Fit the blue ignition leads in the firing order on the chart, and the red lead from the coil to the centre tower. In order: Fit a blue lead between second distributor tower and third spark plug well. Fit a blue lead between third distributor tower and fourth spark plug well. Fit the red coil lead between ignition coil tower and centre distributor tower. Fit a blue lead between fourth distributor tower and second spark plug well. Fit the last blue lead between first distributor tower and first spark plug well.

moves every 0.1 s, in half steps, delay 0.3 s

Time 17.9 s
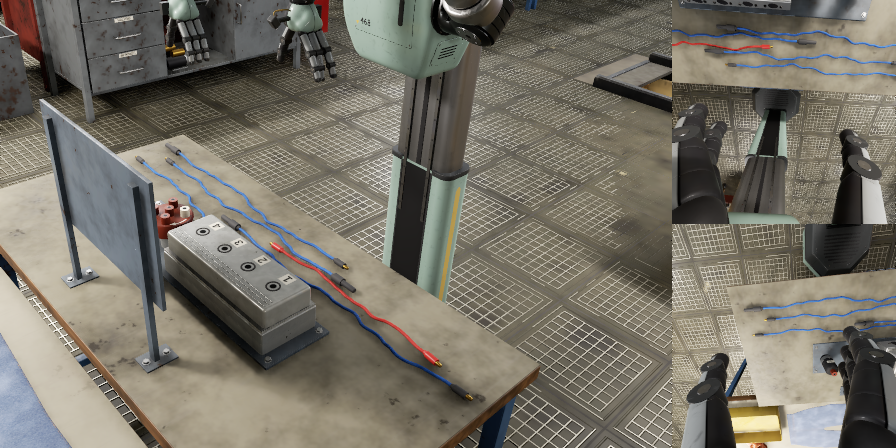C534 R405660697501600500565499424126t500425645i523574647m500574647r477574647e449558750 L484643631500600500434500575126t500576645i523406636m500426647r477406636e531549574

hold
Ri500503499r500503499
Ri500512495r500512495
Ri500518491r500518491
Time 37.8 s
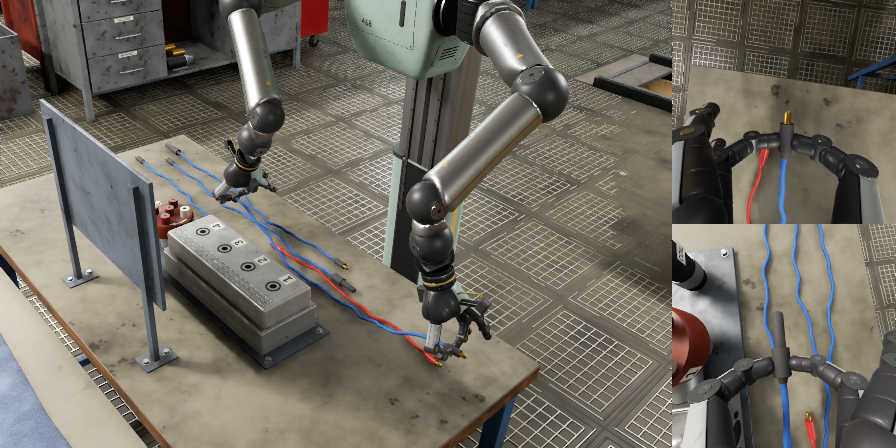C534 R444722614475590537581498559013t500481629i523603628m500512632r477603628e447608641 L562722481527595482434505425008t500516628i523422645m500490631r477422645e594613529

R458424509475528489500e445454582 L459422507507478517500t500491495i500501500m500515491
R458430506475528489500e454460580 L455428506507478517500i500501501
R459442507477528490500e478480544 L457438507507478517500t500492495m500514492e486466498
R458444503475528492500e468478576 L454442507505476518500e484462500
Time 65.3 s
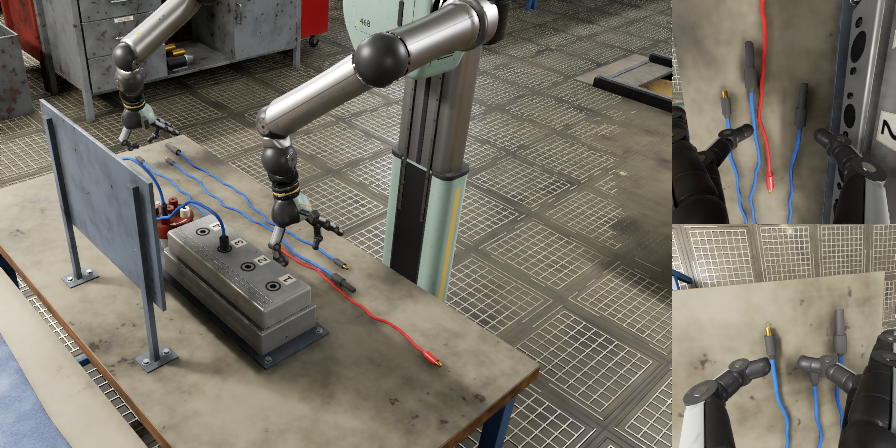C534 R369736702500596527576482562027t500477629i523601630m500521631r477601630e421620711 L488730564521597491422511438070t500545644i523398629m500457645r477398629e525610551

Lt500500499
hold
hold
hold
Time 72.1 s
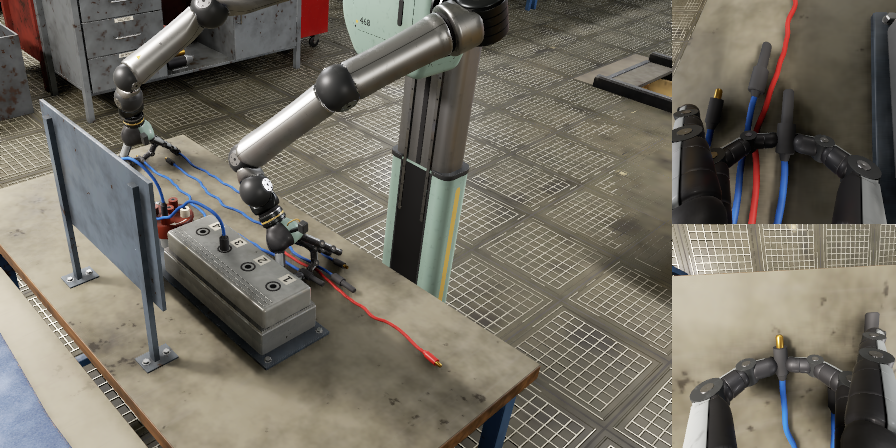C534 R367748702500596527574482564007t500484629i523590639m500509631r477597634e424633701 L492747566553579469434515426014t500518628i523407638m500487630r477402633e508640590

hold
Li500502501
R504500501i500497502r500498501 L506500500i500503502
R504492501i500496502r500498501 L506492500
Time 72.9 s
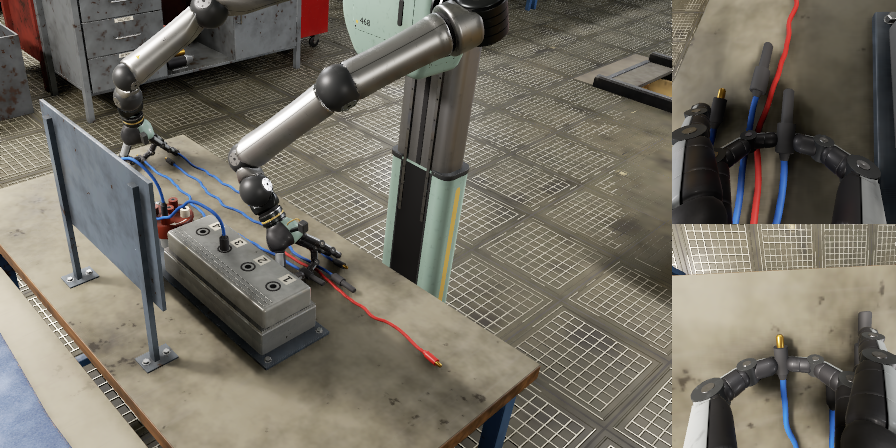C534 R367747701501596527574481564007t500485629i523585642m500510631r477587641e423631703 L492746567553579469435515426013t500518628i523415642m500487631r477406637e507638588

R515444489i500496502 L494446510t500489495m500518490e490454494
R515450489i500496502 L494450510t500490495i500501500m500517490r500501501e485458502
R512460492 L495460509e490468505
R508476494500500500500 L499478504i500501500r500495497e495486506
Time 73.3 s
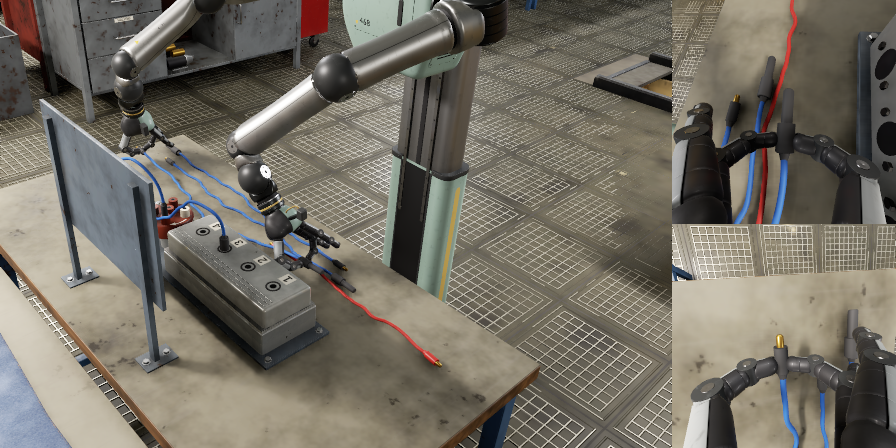C534 R369737700500596527575482564008t500484629i523581644m500510631r477584643e421621711 L491737568553579468434514426013t500518629i523416643m500487631r477413642e506628583

Li500502501
hold
Li500503501
L504498501
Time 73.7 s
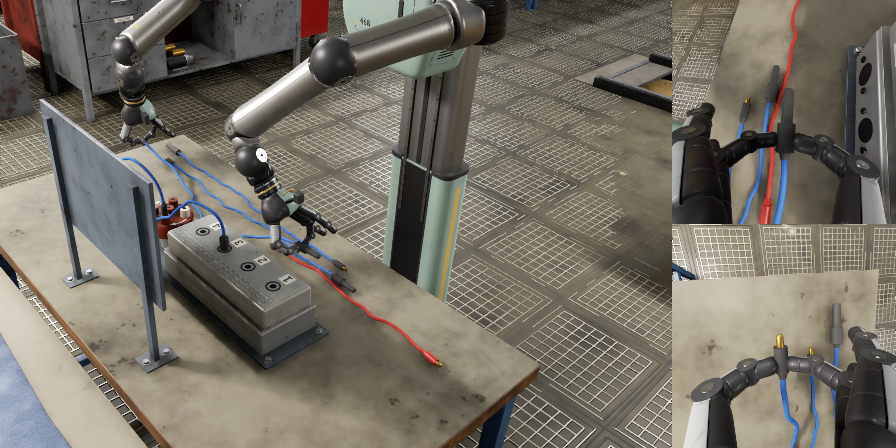C534 R370731698499596527575483564008t500484629i523578645m500510631r477584643e421618713 L489730569553579468434514426014t500518629i523418643m500487631r477414642e505623583

hold
Li500502501
hold
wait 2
Ri500507496r500508495
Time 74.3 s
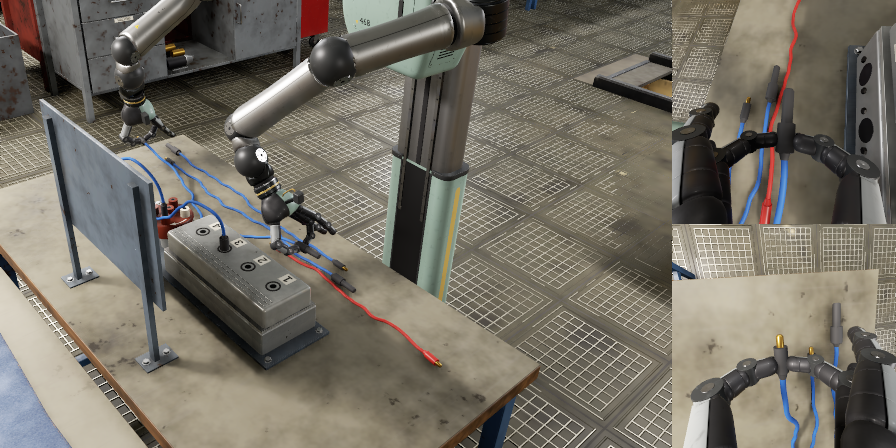C534 R370731698500596527575482564008t500484629i523578645m500510631r477584643e421618713 L489730569553579468434514426014t500518629i523422645m500487631r477412641e505623583

Ri500518489
Ri500519488
Ri500518488r500507495
Ri500511491r500507494
Rr500507494
Rr500507494
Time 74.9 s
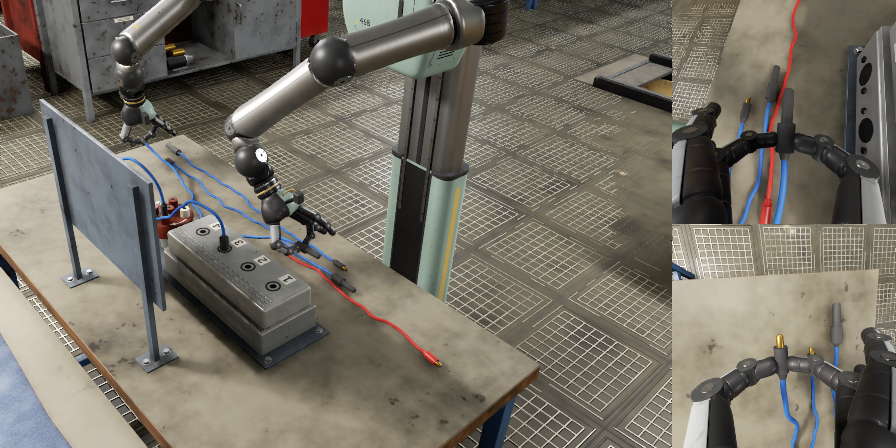C534 R370731698500596527575482564008t500484629i523595635m500510631r477591639e421618713 L489730569553579468434514426014t500518629i523423645m500487631r477412641e505623583

hold
hold
R509480489499504502500 L508482488502496507500
R515462476496508502500 L511464472504492511500
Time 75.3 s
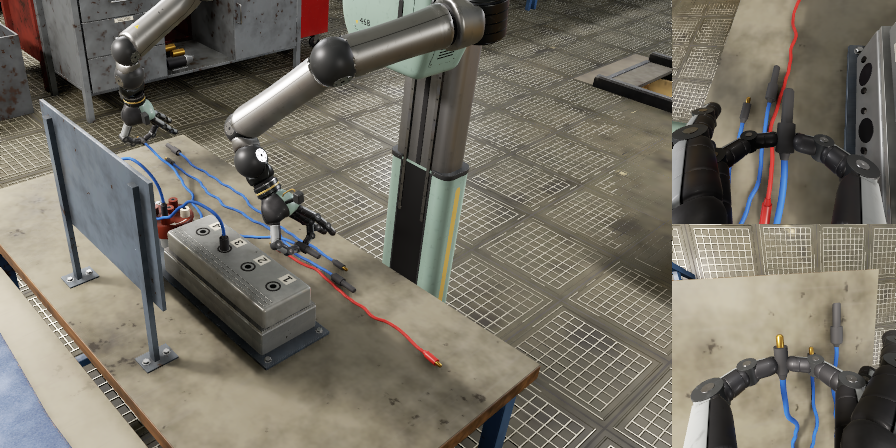C534 R370731698500596527575482564008t500484629i523603628m500510631r477595635e421618713 L489730569553579468434514426014t500518629i523423645m500487631r477412641e505623583

R522444463495510503500 L516446458505490515500t500488494m500519489e526428427
R524434457495514503500 L519438453507488519500t500489495m500517490e538412419
R528422450492518503500 L520424446509486524500t500488494m500519489
R529414446492518503500e502456507 L521416439510484525500t500487493m500522486
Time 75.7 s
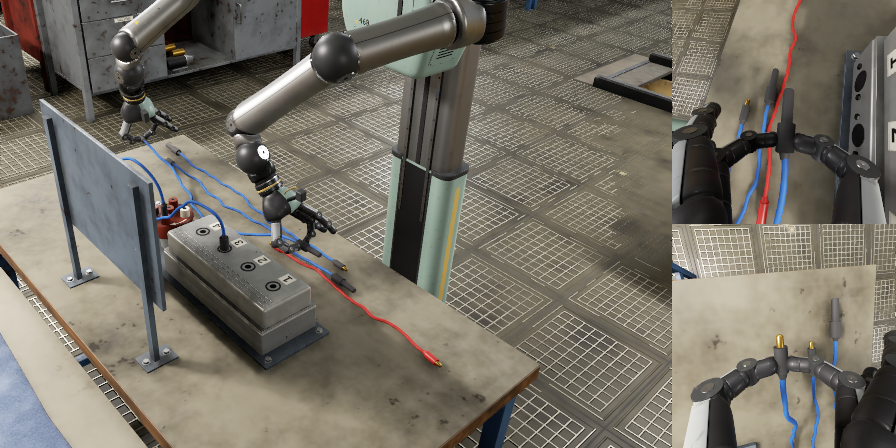C534 R372726695500597525577484562008t500484629i523603628m500510631r477597634e421613716 L490726566550582472436512424014t500518629i523423645m500487631r477412641e509614572

R530410441492518503500e498446496 L520412435510484525500t500485491m500524483
R533412438492520503500e499446492 L521414433510484525500t500488494i500501500m500520488
R531412437489522504500e502440489 L521414431509482526500t500490495m500517490
R528414434489522504500e503442481 L518418431509480526500
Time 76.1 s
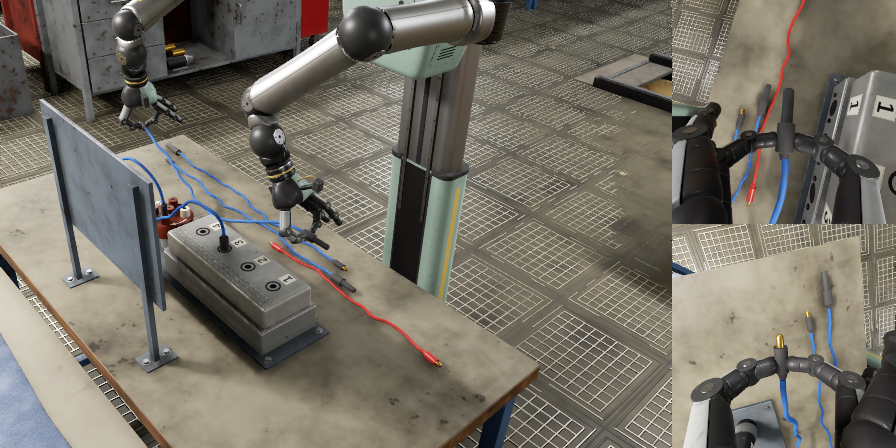C534 R377709683499598519585490552008t500484629i523603628m500510631r477597634e421604719 L494709553537591481443506418013t500518629i523423645m500487631r477412641e526594552

R524418430487524502500e504446477 L514420430509478529500i500499500
R521426428486526501500e502460473 L508428427509476529500e599482462
R515436425484528500500e501476474 L502440428506474527500e580498472
R508448424482530500500e500486473 L495450429507472525500e564500481
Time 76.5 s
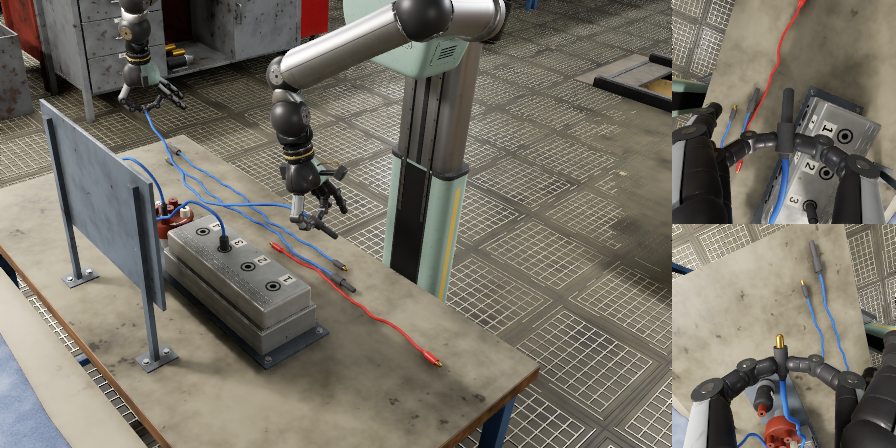C534 R382691669498599512593497538008t500484629i523603628m500510631r477597634e422591718 L496691538520598492454502411013t500518629i523424646m500487631r477412641e550582539

R499464428482530500500 L487466436506472524500
R495476429480530499500 L479476439503470524500
R494488428477530499500 L475486446504470522500
R494498428474530499500 L474492454503470521500
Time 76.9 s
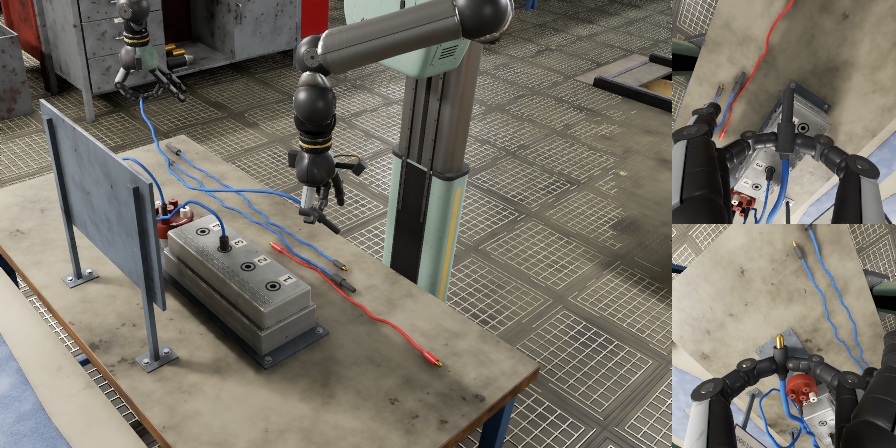C534 R384678652499600500599501517008t500484629i523603628m500510631r477597634e422587714 L496679522501600500473500404013t500518629i523423646m500487631r477412641e566581534

R502508430472524499500 L474500472501472520500
R515520431466518500500 L477508490501474520500
R527532439463510503500 L481514513500478518500
R535540445462504504500 L485518532498482517500
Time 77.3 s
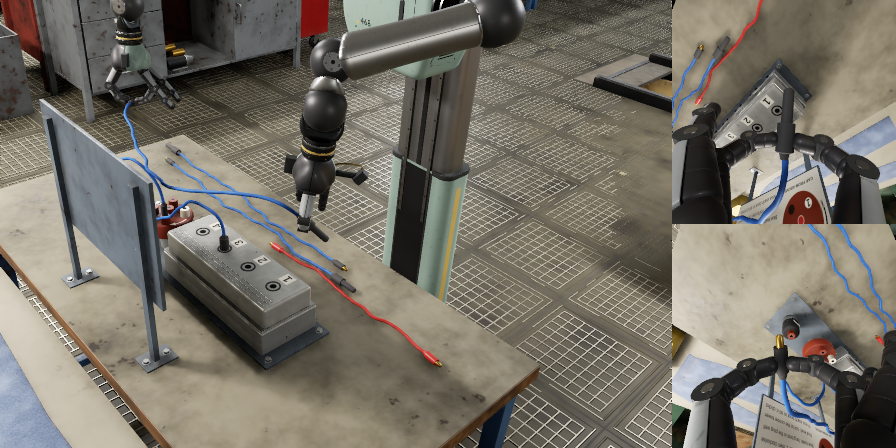C534 R383677635498599483600501494008t500484629i523603628m500510631r477597634e421591712 L489677511485599500495500400013t500518629i523423646m500487631r477412641e571585532

R541546450459500504500 L485520545500486516500
R542552452459496504500 L488524550499490513500
R544556453461496506500 L488526550498490511500
R542554452459496507500 L488528550498490511500
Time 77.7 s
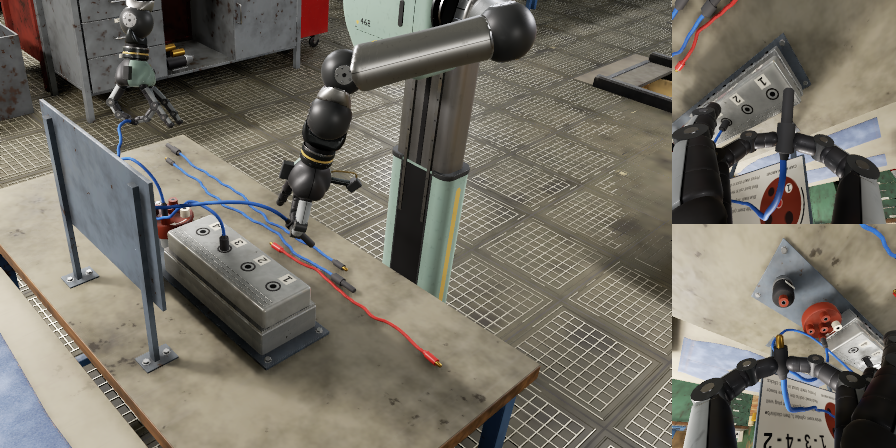C534 R388684621495591458599500487008t500484629i523603628m500510631r477597634e421601720 L485680514472596497511500401013t500518629i523423646m500487631r477412641e576590530

R541552453459496507500 L488524548499490513500e501512498
R537550458461496506500 L492520543499492513500e501512498
R526540467462496504500 L495512533499494507500
R515530476465498504500 L499508520499496504500
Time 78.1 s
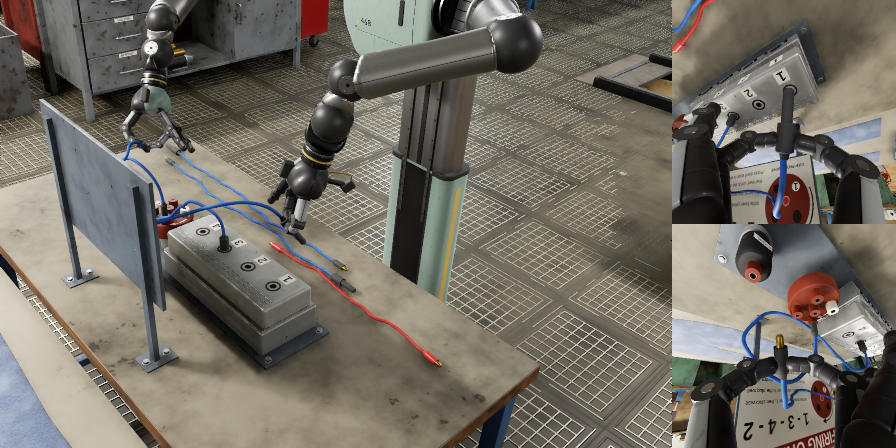C534 R397696609493575434599500490008t500484629i523603628m500510631r477597634e422614725 L481687525465593494518500402013t500518629i523423646m500487631r477412641e578594529

R507522485469500505500 L499506513500498503500
R501518490475500505500 L502502507
R501516490476498503500 L502500504500500503500
R502516489476500503500 L502500504
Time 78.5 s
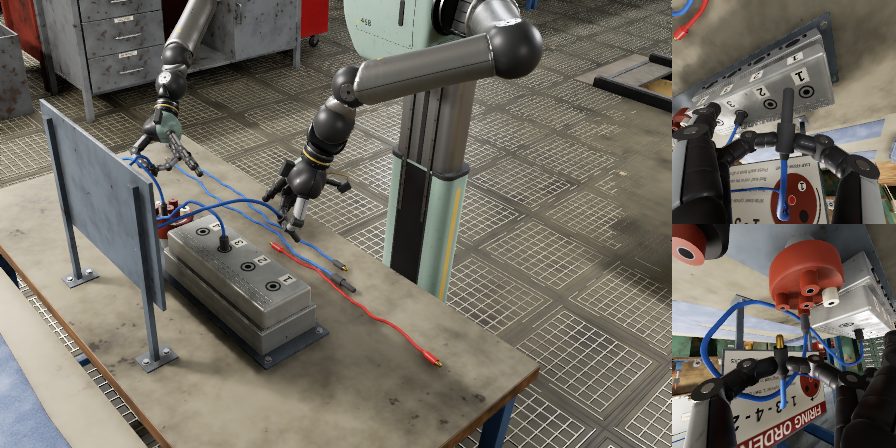C534 R402704601493555417600499491008t500484629i523603628m500510631r477597634e424625726 L480690530460591491523501403013t500518629i523423646m500487631r477412641e578596529

R501516490476500503500 L500500506
R501516490476500503500 L500500506499498502500
R501516490476500503500 L500500506
R502516489476500503500 L502500507
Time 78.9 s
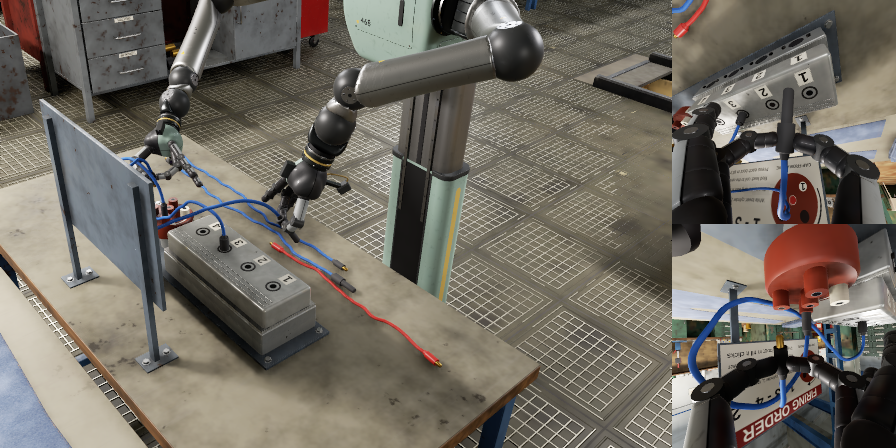C534 R402707598492540409600500491008t500484629i523603628m500510631r477598634e426633724 L480690531459591492523501403013t500518629i523423646m500487631r477412641e579596529

R501512490479502503500 L500500506
R501508493483502501500 L502500504
R503504497490500502500
hold
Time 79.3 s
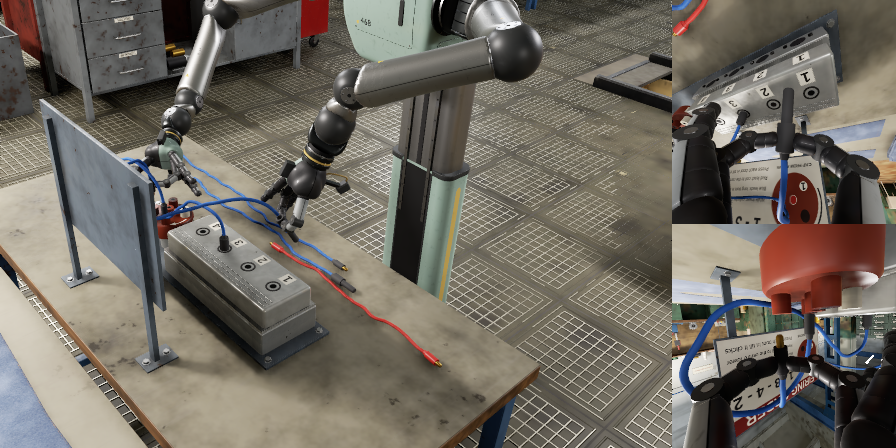C534 R401711596492523403600500492008t500484629i523603628m500510631r477598634e429643719 L479691532459591491524501403013t500518629i523423646m500487631r477412641e578597529

hold
hold
hold
hold
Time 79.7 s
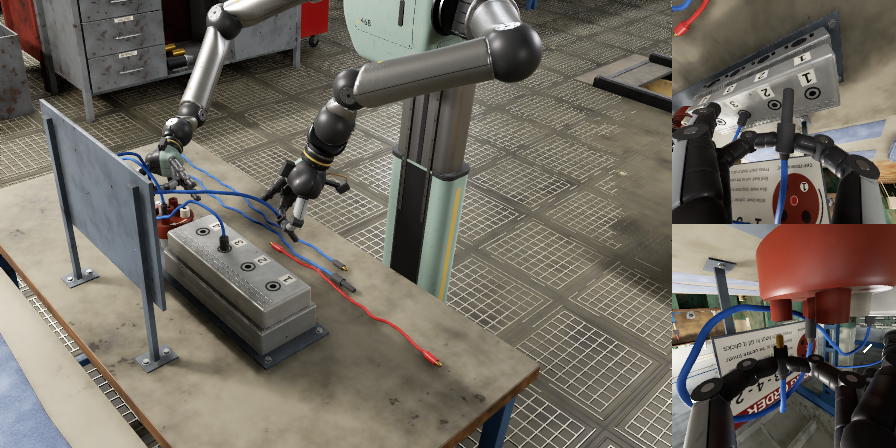C534 R401711595491517402600501491008t500484629i523603628m500510631r477598634e431646718 L479691533459591491524501403013t500518629i523423646m500487631r477412641e578597529

R502500501
R500500503
hold
hold
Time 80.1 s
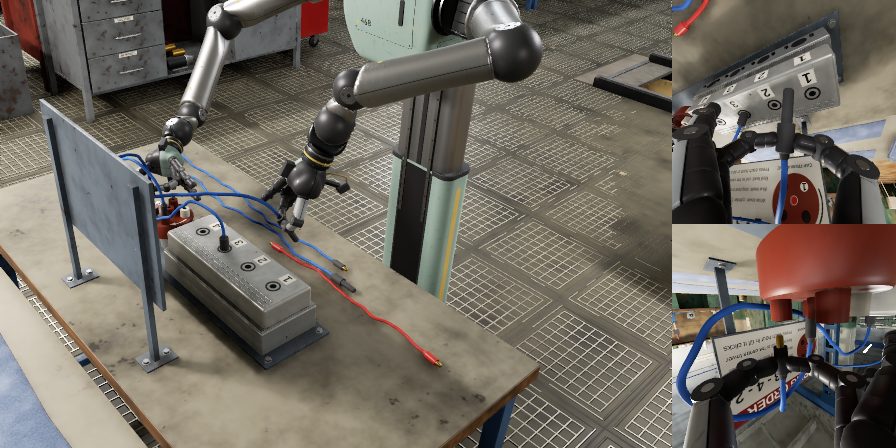C534 R401711595491517402600501491008t500484629i523603628m500510631r477598634e431646718 L479691533459591491524501403013t500518629i523423646m500487631r477412641e578597529

hold
hold
hold
hold
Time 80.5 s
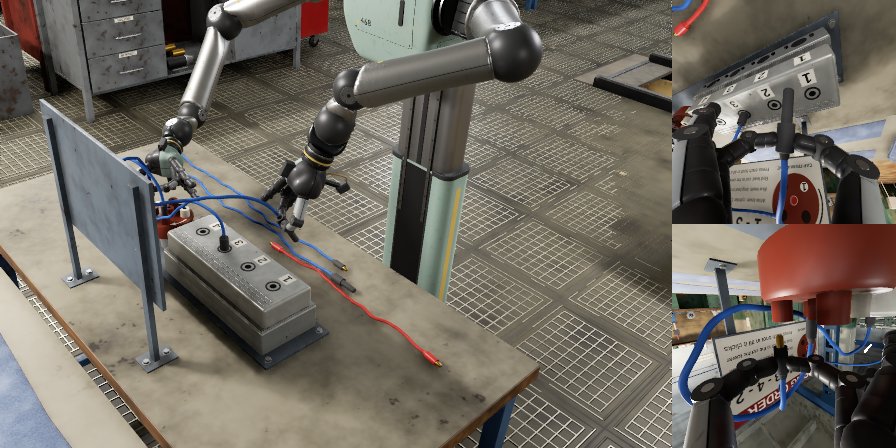C534 R401712595491517402600501491008t500484629i523603628m500510631r477598633e431646718 L479691533459591491524501403013t500518629i523423646m500487631r477412641e578597529

hold
hold
hold
R504502498
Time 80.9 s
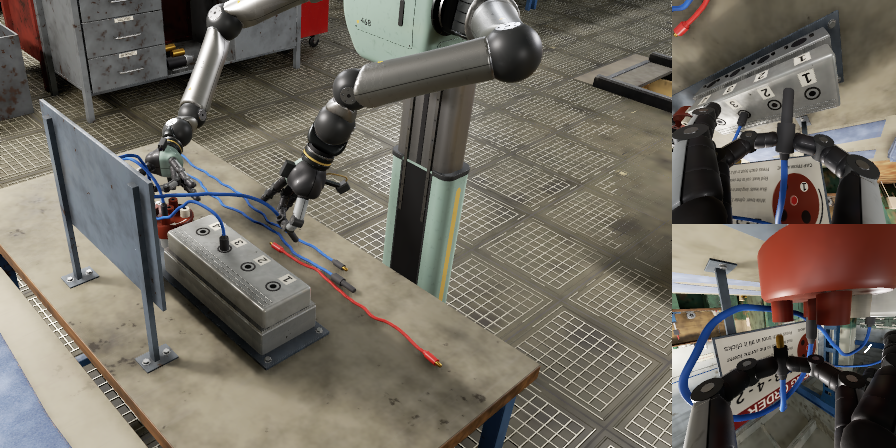C534 R401712595491517402600501491008t500484629i523603628m500510631r477598633e431646718 L479691533459591491524501403013t500518629i523423646m500487631r477412641e578597529

R505506494497500500500
R505506494 L502500501
R507506495
hold
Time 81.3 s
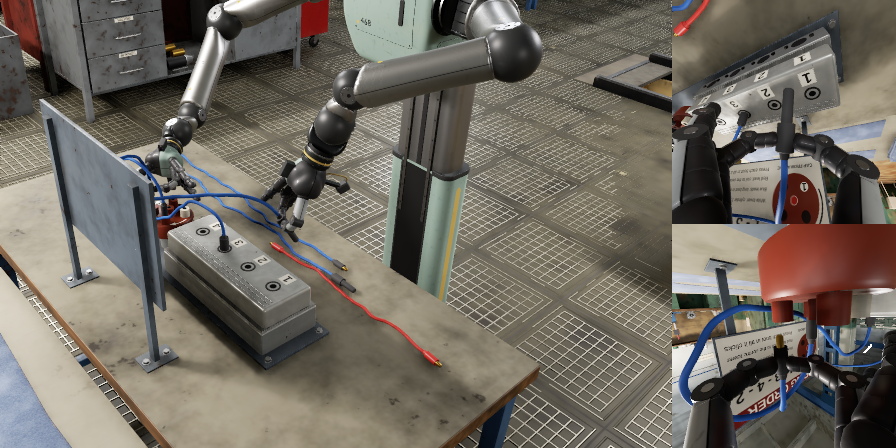C534 R401712595491517402600501491008t500484629i523603628m500510631r477598633e431647717 L479691533459591491524501403013t500518629i523423646m500487631r477412641e578597529

hold
hold
hold
R503504503
